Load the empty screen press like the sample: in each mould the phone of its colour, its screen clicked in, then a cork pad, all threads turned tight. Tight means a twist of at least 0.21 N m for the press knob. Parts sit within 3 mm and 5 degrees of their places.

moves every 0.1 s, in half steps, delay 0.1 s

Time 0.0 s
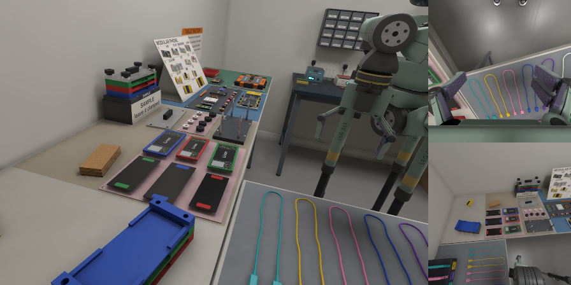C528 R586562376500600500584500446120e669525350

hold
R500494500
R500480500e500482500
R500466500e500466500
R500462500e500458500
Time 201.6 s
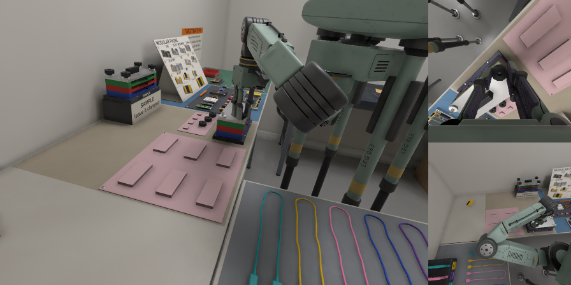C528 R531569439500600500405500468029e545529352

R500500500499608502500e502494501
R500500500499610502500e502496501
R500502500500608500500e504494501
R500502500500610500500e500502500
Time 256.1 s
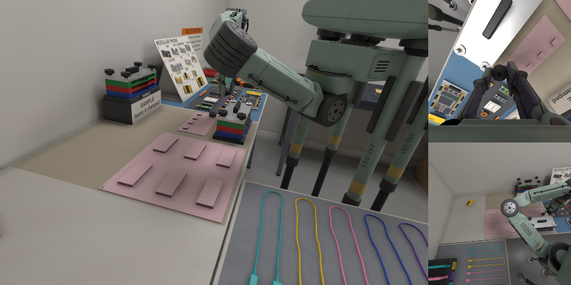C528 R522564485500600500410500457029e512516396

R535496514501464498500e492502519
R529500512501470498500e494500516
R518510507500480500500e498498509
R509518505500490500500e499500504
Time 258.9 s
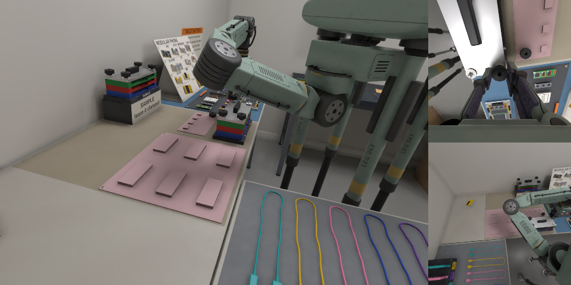C528 R528569488500600500421500561029e505528403

R500504500500612500500e500500500
R500504500500612500500e499504502
R500504500500612500500e500500500
R499504502500614500500e499504502
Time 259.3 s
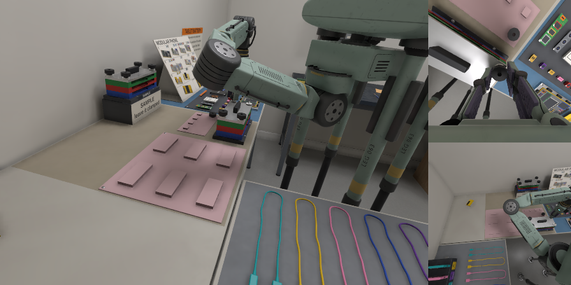C528 R528569488500600500490500599029e505528403

R500504500500614500500e499504502
R500504500500614500500e500502500
R500504500500614500500e497506500
R500504500500614500500e500500500
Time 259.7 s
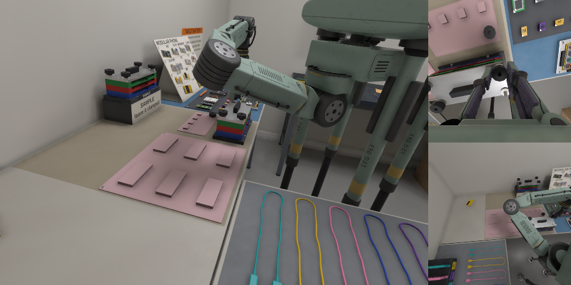C528 R528569488500600500565500576029e505528403

R500504500500616500500e495514503
R500504500500606500500
R500504500500568500500e488530511
R500504500500528500500
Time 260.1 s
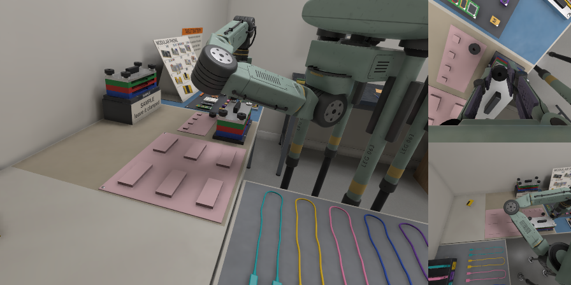C528 R528569488500600500599500516029e503532405

hold
hold
R500502500500454500510
R500502500500410500509e518456481
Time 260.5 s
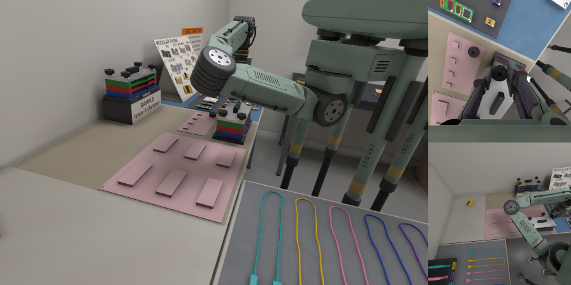C528 R528569488500600500597500525031e504531404

R500502500500390500500
R500498500500388500500e528440479
R500498500500390500500
R500498500502388501500e513474490
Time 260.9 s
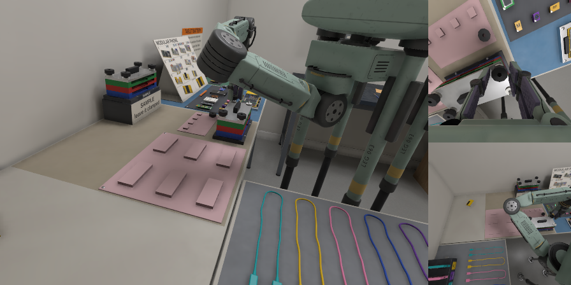C528 R528569488500600499549501587038e509519401

R500498500502388501500e497506497
R500500500501390498500e498504499
R500500500500386500500e501496498
R500498500500390500500e501496498
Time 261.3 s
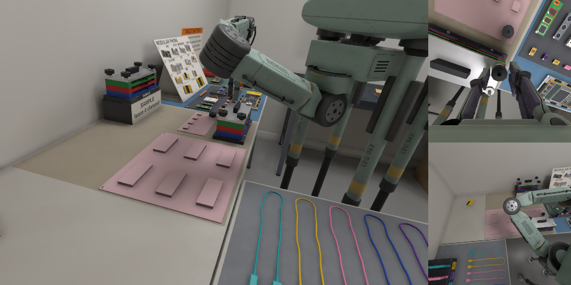C528 R528569488500600500469500595038e509519400

R500498500500390500500e500500500
R500500500500388500500e500502500
R500500500500388500500e500502500
R500500500500388500500e498502499
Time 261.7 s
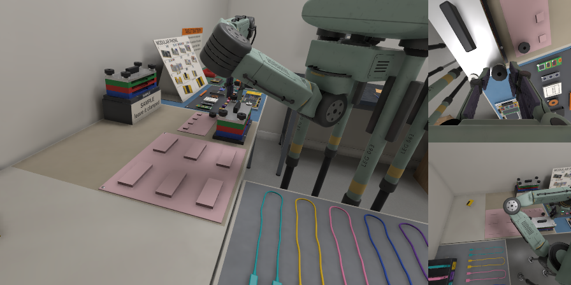C528 R528569488500600500410500544038e509519400

R500500500500388500500e497502500
R500502500500388500500e499502502
R500500500500386500500e504492498
R500500500500390500500e501498498
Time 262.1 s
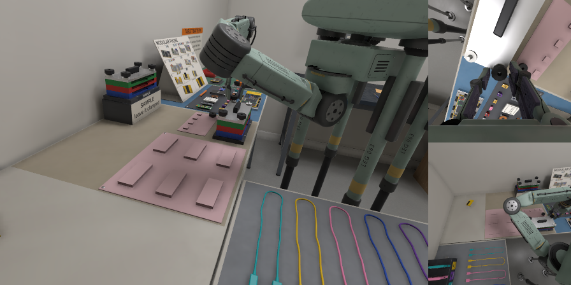C528 R528569488500600500407500464038e510518400

R500500500500390500500e497506500
R500500500501390498500e501500498
R500500500500388500500e500500497
R500500500500390500500e496506502
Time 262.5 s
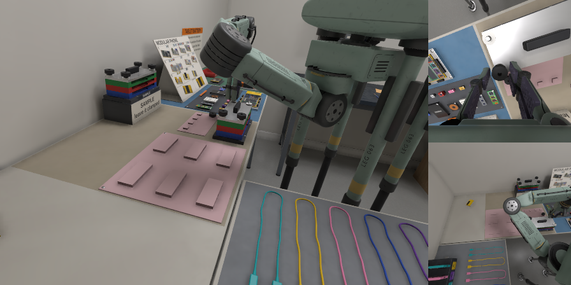C528 R528569488500600500461500408038e510518400

R500500500500388500500e500500500
R500500500500390500500e501498498
R500500500500390500500e504494498
R500500500500388500500e501496498
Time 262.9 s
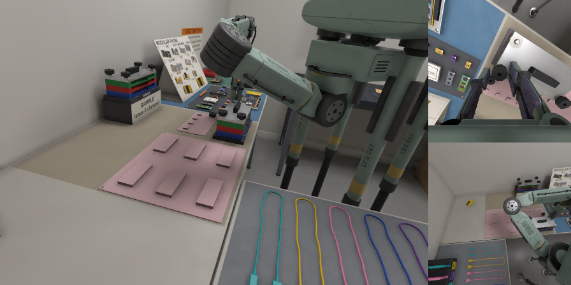C528 R528569488500600500540500408038e510518400

R500500500500386500500
R500500500500398500488
R500500500500448500500
R500500500500506500500
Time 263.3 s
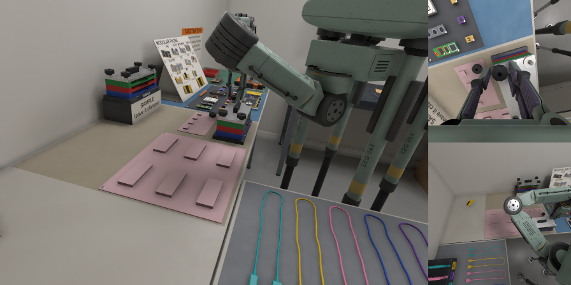C528 R528569488500600500588500452030e513512399

R500500500500558500500
R500500500500592500500
R500500500501608498500
R500500500501608498500
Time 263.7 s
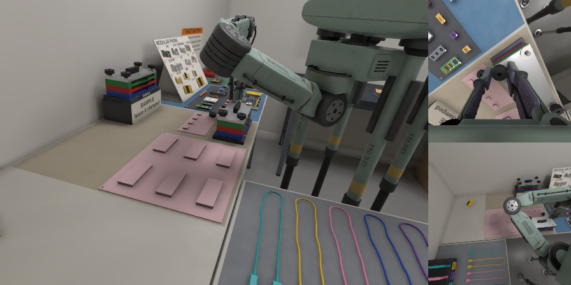C528 R528569488500600500547500412030e508522401

R500500500500608500500e480546514
R500502500500608500500e494516508
R500502500500610500500e504492498
R500502500500608500500e501494498
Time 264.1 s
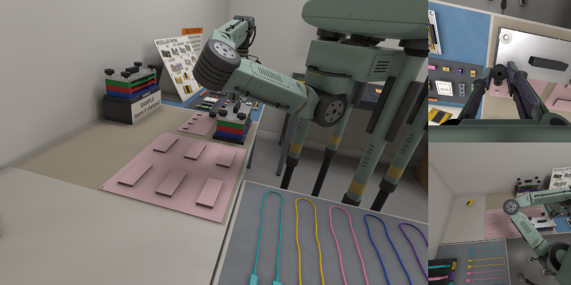C528 R528569488500600500470500405029e506527402

R500502500500608500500e500498500
R500502500500610500500e500498500
R500502500500610500500e499504502
R500502500500612500500e501500498
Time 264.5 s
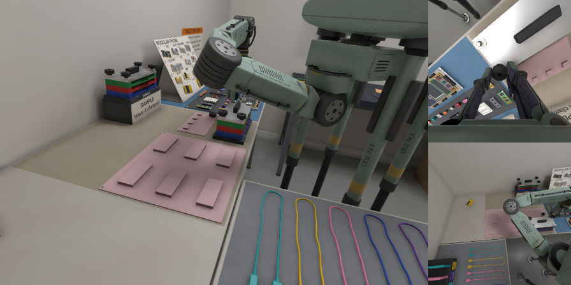C528 R528569488500600500411500454029e505527403

R500502500500612500500e499504502
R500502500500610500500e500500500
R500502500500608500500e501496498
R500502500500608500500e498504499
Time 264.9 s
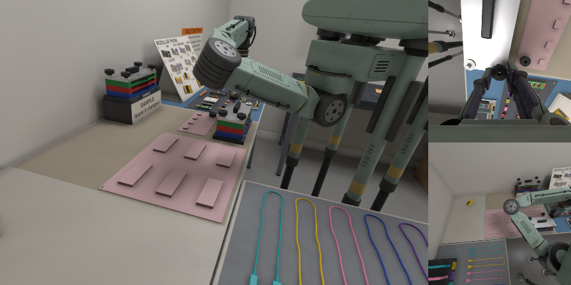C528 R528569488500600500405500531029e505527403

R500502500500610500500e500500497
R500502500500610500500e498504499
R500502500500608500500e500502497
R500502500500608500500e501498498
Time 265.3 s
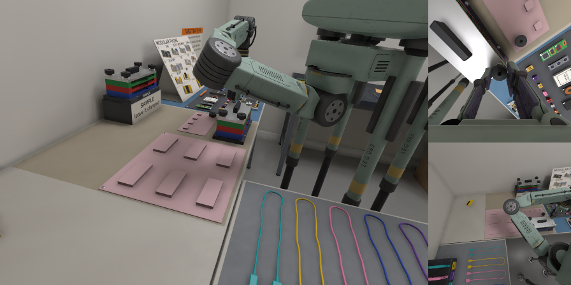C528 R528569488500600500457500590029e505527403

R500502500500608500500e498504499
R500502500500612500500e500500500
R500502500500608500500e499504502
R500502500500610500500e500502500
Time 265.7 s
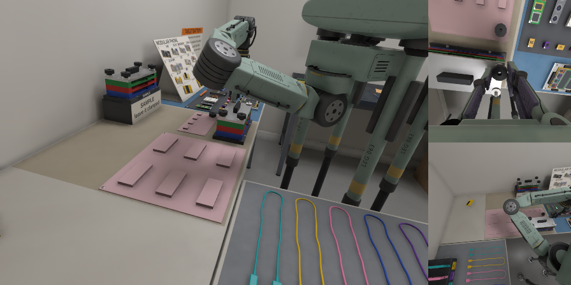C528 R528569488500600500533500594029e505527403

R499502502500610500500e501498498
R499502502500608500500e499502502
R499502502500608500500e496508502
R499502502500604500500e496510505
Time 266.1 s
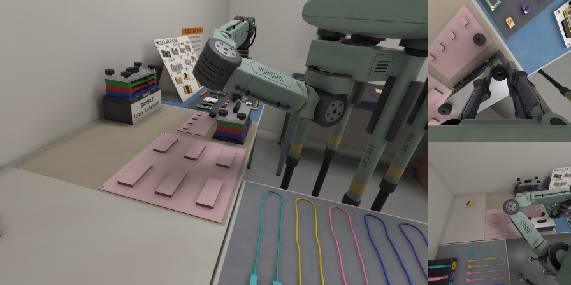C528 R528569488500600500591500542029e505528403

R499502502500566500500
hold
R499500502500504500500
hold
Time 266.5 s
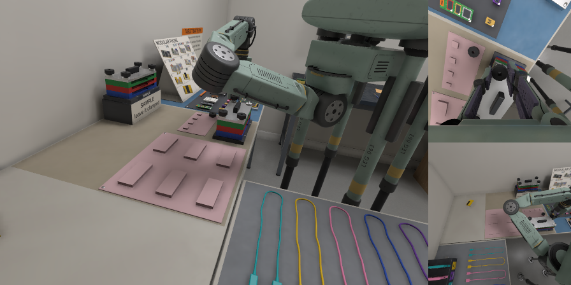C528 R528569488500600500599500513029e505530403

hold
R499500502500456500510e509476492
R499500502500414500509e520452486
R500500500500396500500
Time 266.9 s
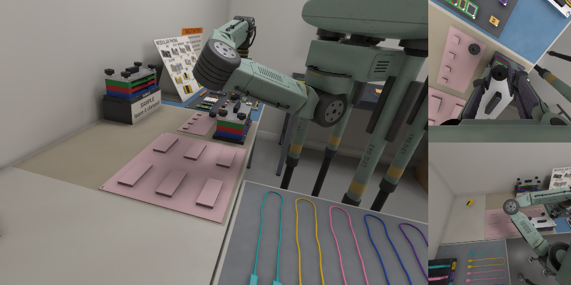C528 R528569488500600500591500542036e507525402

R501500498500396500500
R500500500500396500500e514474493
R500500500500398500500e504494498
R500500500500394500500e501498498
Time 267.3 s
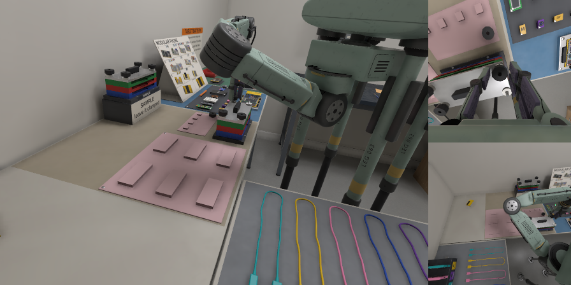C528 R528569488500600500537500593038e509519400

R500500500500394500500e498502499
R500500500500396500500e501496498
R502500501500396500500e500500500
R500500500500394500500e495510503
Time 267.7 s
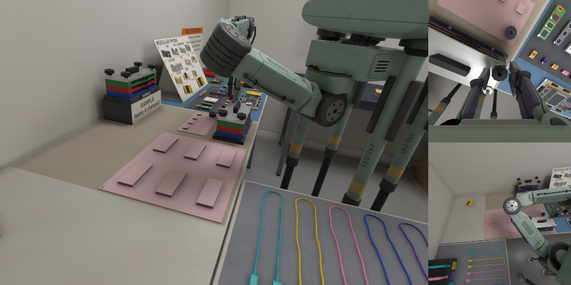C528 R528569488500600500463500593038e510518400

R500500500500394500500e497506500
R500500500500396500500e500500500
R500500500500396500500e499502502
R500500500500396500500e503496500
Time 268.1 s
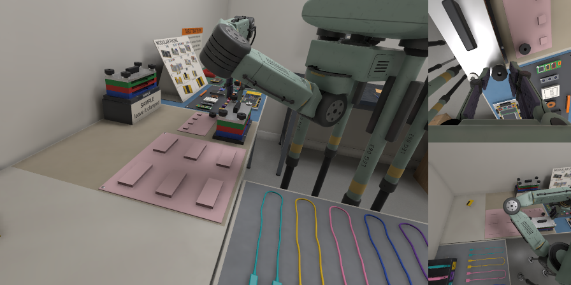C528 R528569488500600500409500541038e509519400

R500500500500396500500e500502500
R500500500500394500500e501498498
R500500500500394500500e500498500
R500500500500396500500e499500502
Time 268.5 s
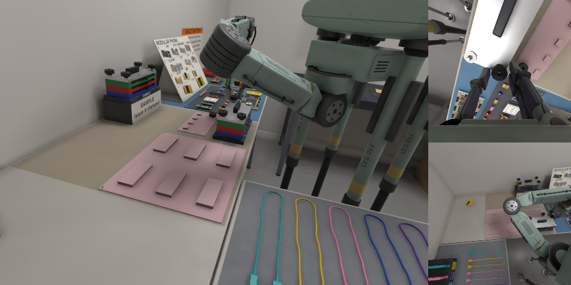C528 R528569488500600500406500467038e509519400

R500500500500394500500e500500500
R500500500500394500500e500502500
R500500500500406500488
R500500500500452500500e503494500
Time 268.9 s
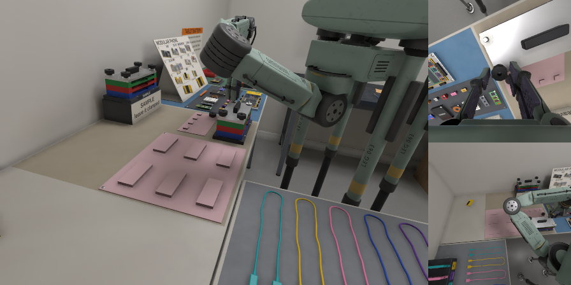C528 R528569488500600500452500412038e510518400

R500500500500506500500
R500500500501560498500
R500502500500594500500
R500502500500610500500e478546513
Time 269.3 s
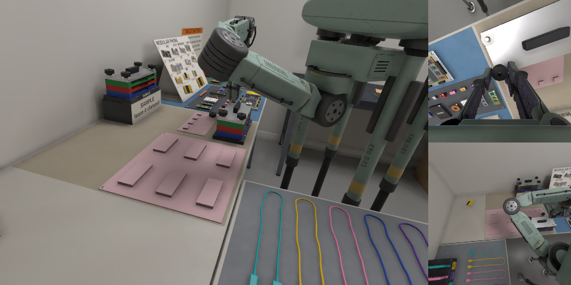C528 R528569488500600500427500432030e507525402

R500500500500612500500e492518506
R500500500500612500500e499502502
R500500500500612500500e497506500
R500500500500612500500e500500500
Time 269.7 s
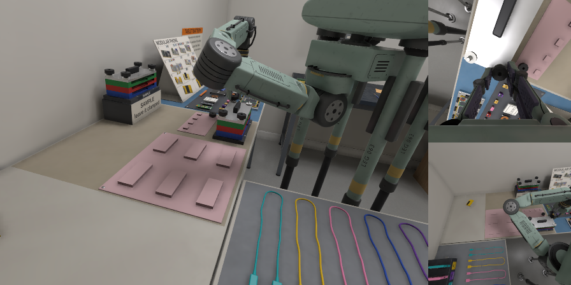C528 R528569488500600500400500506030e505527403

R500500500500612500500e499504502
R500500500500612500500e500500500
R500500500500612500500e501498498
R500500500500614500500e499504502
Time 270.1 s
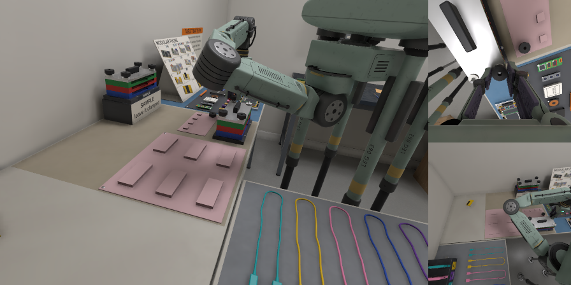C528 R528569488500600500436500577030e505527403

R500500500500612500500e500500500
R500500500500612500500e499502502
R500500500500612500500e499502502
R500500500500614500500e500500500
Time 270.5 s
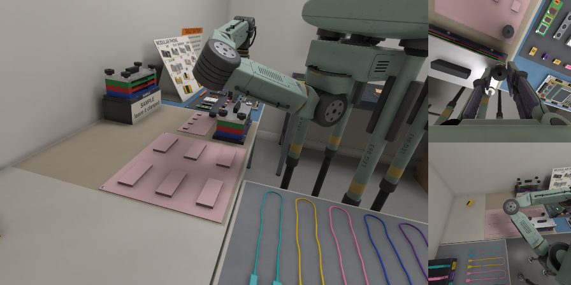C528 R528569488500600500511500599030e505528403

R500500500500614500500e499504502
R500500500500612500500e501498498
R500500500500614500500e504490495
R500500500500612500500e500500500
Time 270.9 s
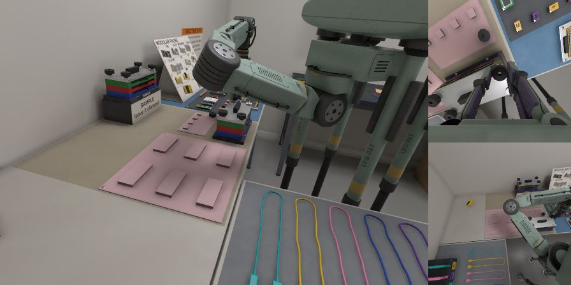C528 R528569488500600500580500559030e505527403

R500500500500604500500e491524508
R500500500500568500500
hold
R500500500500504500500
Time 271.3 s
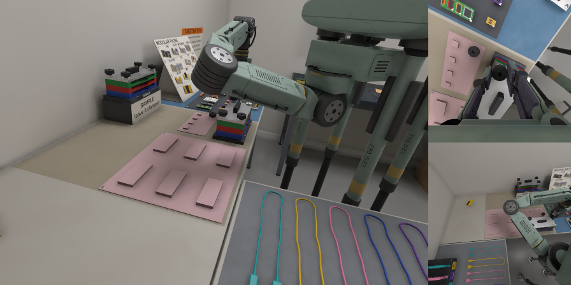C528 R528569488500600500599500514030e504531404

hold
hold
R500500500500458500510e509476492
R500500500500416500508
R500500500500396500500e524446484
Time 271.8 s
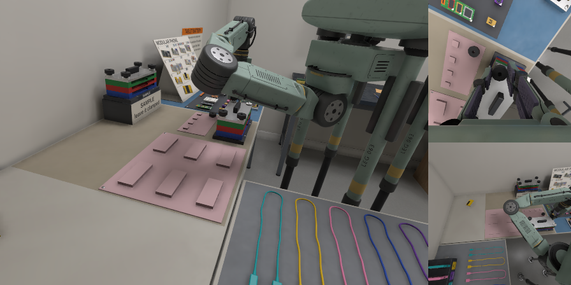C528 R528569488500600500594500533032e505527403

R500500500500394500500e528442482
R500500500500396500500e518464491
R500500500500396500500e510482495
R500500500501396498500e501500498
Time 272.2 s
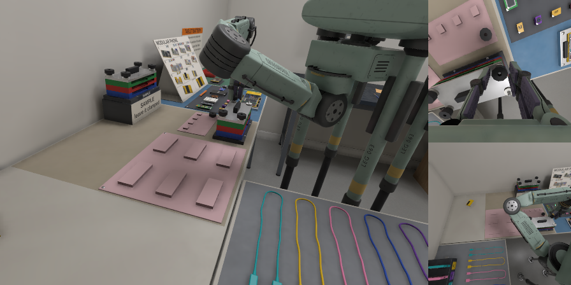C528 R528569488500600500546500589038e509519400

R500500500500396500500e501498498
R500500500500396500500e500500500
R500500500500396500500e498502499
R500500500500394500500e497504500
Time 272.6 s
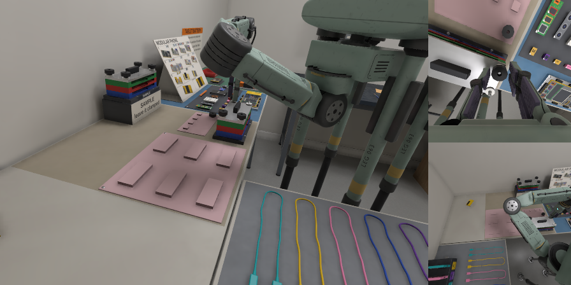C528 R528569488500600500472500596038e509519400

R500500500500394500500e496506502
R500500500500396500500e496508502
R500500500500394500500e501498498
R500500500500394500500e500500500
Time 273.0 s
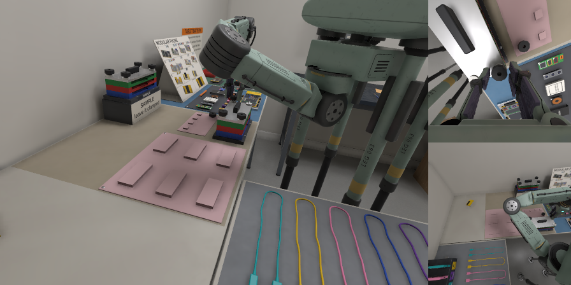C528 R528569488500600500413500550038e509519400

R500500500500394500500e501496498
R500500500500394500500e500500500
R500500500500396500500e500502500
R500500500500394500500e501498498
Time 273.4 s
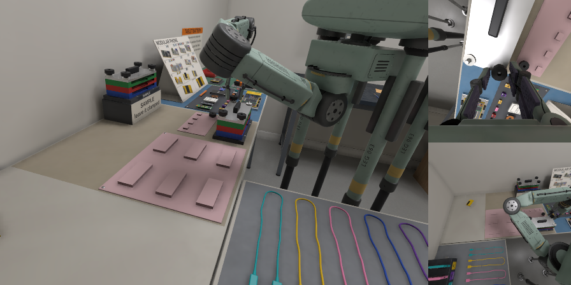C528 R528569488500600500403500475038e509519400

R500500500500396500500e498502499
R500500500500394500500e501498498
R500500500500406500489e497504500
R500500500500450500500
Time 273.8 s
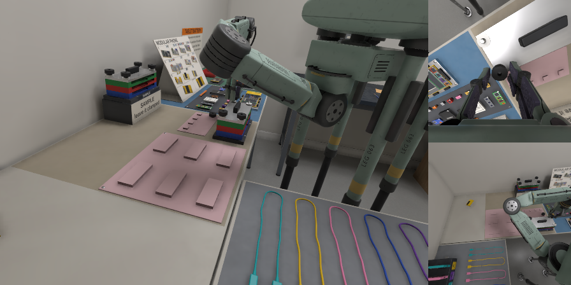C528 R528569488500600500446500416038e509519400

R500500500500506500500
R500500500500560500500
R500500500500594500500
R500500500500608500500e482538511
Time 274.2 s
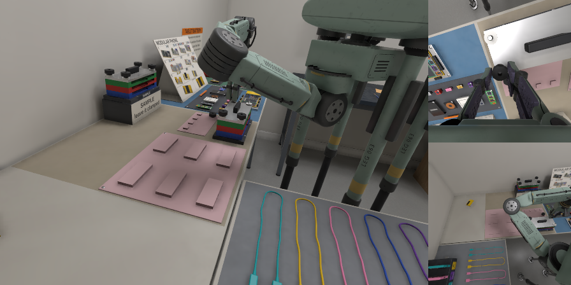C528 R528569488500600500435500424030e506526402

R498500499500614500496e495514503
R498500499500612500500e503498497
R498500499500610500500e504494495
R498500499500612500500e499504502
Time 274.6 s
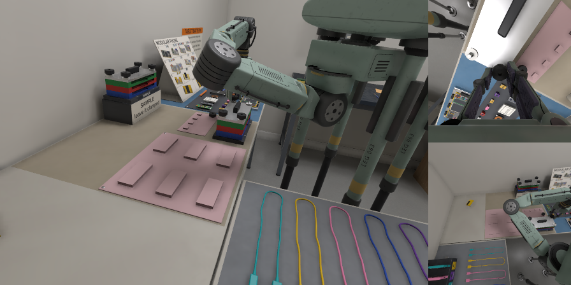C528 R528569488500600500400500496030e505527403

R498500499500610500500e500500500
R498500499500610500500e500500500
R497500500500610500500e500500500
R497500500500612500500e500500500
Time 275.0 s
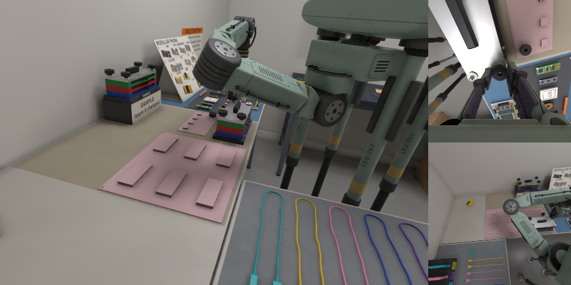C528 R528569488500600500428500570030e505528403

R499500502500612500500e499502502
R499500502500610500500e501496498
R499500502500612500500e499502502
R499500502500612500500e499502502
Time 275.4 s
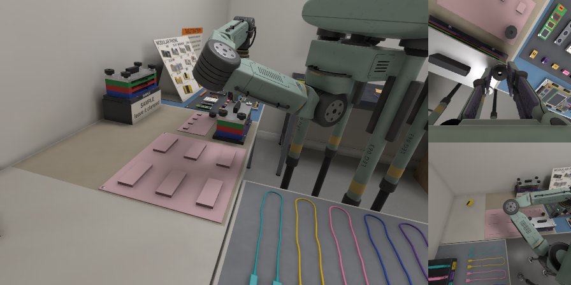C528 R528569488500600500502500600030e505528403

R499500502500612500500e500498500
R499500502502612501500e499504502
R499500502502612501500e501498498
R499500502500610500500e496510505
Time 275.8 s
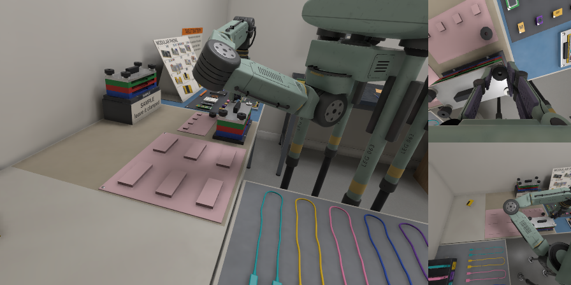C528 R528569488500600500574500568030e505529403

R500500503500606500500e488528511
R500500503500568500500
R502500501500528500500
hold
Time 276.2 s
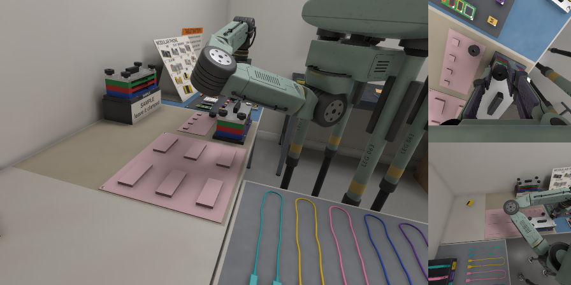C528 R528569488500600500599500514030e503533405

hold
R502500501500452500510
R502500501500406500508e518454481
R500500500500386500500e527438478
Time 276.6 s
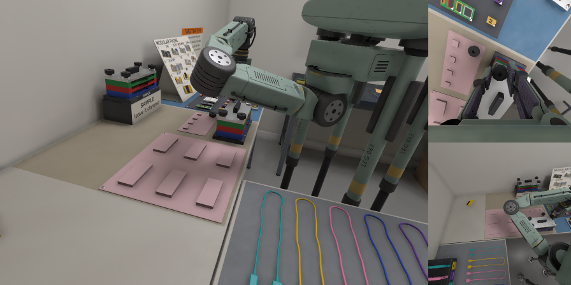C528 R528569488500600499594500535034e505528403

R500500500502386501500
R500500500502384501500e520460486
R500500500501386498500e513476490
R500500500501384498500e504494495
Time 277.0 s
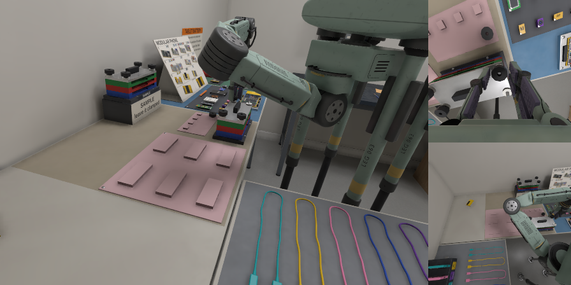C528 R528569488499600500538500592038e509519400

R500500500500384500500e497506500
R500500500500386500500e502498501
R500500500500388500500e500498500
R500500500500384500500e504492498
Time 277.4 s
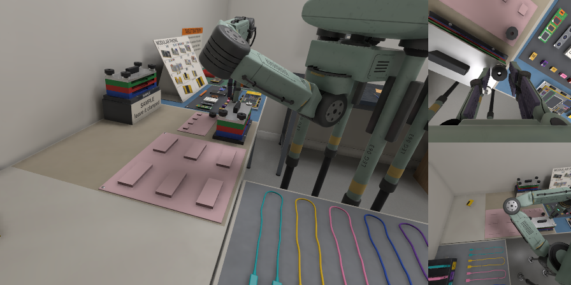C528 R528569488500600500457500590038e509519400

R500500500500384500500e503496500
R500500500500388500500e497506500
R500500500500384500500e500500500
R500500500500384500500e501498498
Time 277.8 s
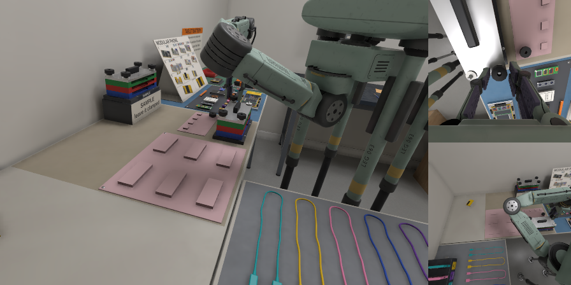C528 R528569488500600500404500529038e509519400

R500498500500386500500e497504500
R500500500500388500500e500498500
R500500500500386500500e501496498
R500500500500386500500e497506500
